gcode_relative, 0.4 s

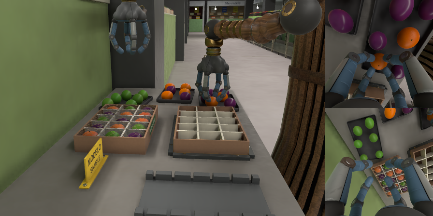R 666 -248 1079, 0 0 -100, 0 100 0, 56, tips 0 -38 179, 38 0 179, 0 38 179, -38 0 179. L 328 -192 871, 0 0 -100, -76 -65 0, 38, tips 0 29 178, 28 0 179, 0 -29 179, -29 0 179. Camera 891 965 1195, -27 -92 -28, -96 28 0

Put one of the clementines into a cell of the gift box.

T2 G91 G1 X0.2 Y-0.1 Z4.2 A0.0 B0.0 C0.0 S20.6
T2 M100 (thumb) 0.0 -5.4 -1.8
T2 M100 (index) -6.2 0.0 -2.3
T2 M100 (middle) 0.0 5.4 -2.3
T2 M100 (ring) 6.1 0.0 -2.2
